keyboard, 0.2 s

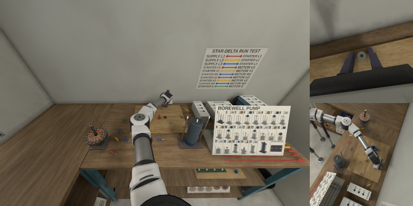R 91 599 780, -1 81 59, 100 1 1, 36. Base. Camera 624, 0 59 80, 100 0 0

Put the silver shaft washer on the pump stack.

> x14
